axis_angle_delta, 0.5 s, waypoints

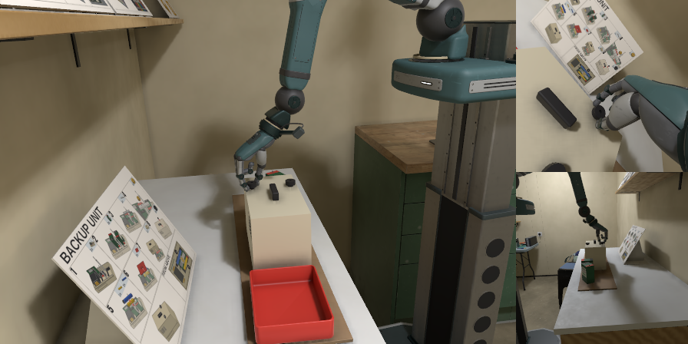R 585 18 183, 0 -2 -100, 100 4 0, 8, tips 2 31 125, 27 64 125, 7 44 69. Camera 785 1007 587, -20 -92 -35, -97 23 -5

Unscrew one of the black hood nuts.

position: 0.0 0.0 0.0; gripper: 0.0; thumb: 1.4 1.1 -0.3; index: -1.0 -1.2 -0.3; middle: 0.0 0.0 -0.1
